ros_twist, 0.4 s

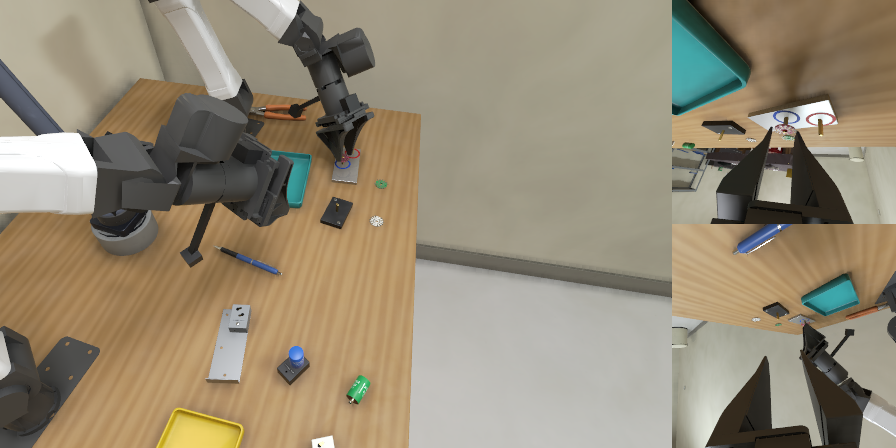R 278 48 136, 32 75 -58, -93 38 -1, 41. L 316 315 36, 51 -29 -81, 49 87 0, 29. Camera 479 -326 597, -16 62 -77, 95 30 4

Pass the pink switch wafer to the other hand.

right_twist: {linear: {x: 0.000, y: 0.000, z: 0.000}, angular: {x: 0.00, y: 0.00, z: 0.00}}
right_gripper: {position: 0.041}
left_twist: {linear: {x: -0.004, y: -0.015, z: 0.074}, angular: {x: -0.08, y: 0.03, z: 0.02}}
left_gripper: {position: 0.027}
